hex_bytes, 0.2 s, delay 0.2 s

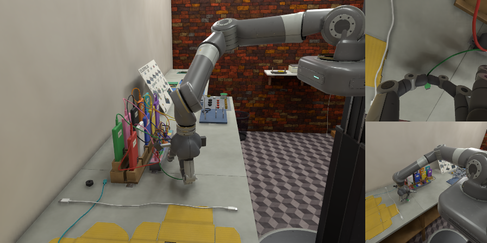R 3 508 827, -2 100 7, -22 -7 97, 0, tips 0 -9 158, 30 121 160, 0 11 162, -30 125 156. Base. Camera 1338, 0 34 94, 100 1 0

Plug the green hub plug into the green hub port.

7AB816786800800800FFF800800800800800800800800800800800800800800800
